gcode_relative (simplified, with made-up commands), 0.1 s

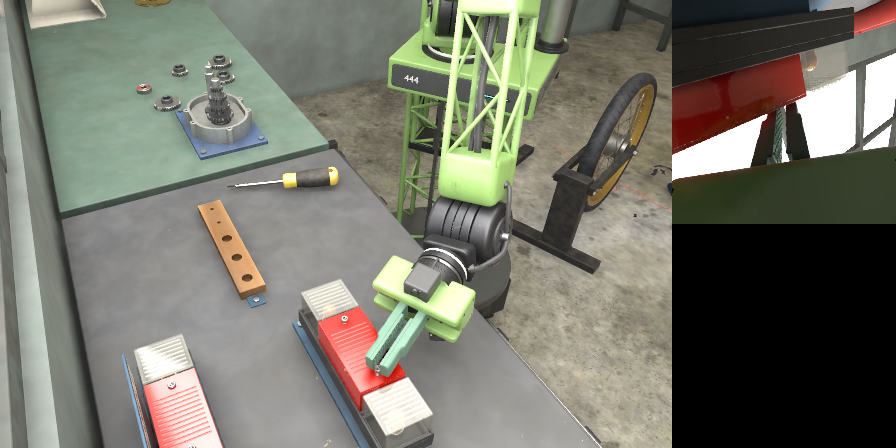R 1041 233 1029, 98 -11 -16, 11 99 0, 7. Base. Camera 1406 380 1566, -68 -36 -64, -47 88 0

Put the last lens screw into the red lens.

G91 G1 X-0.1 Y0.1 Z-1.4 A0.0 B0.0 C0.0 S0.5
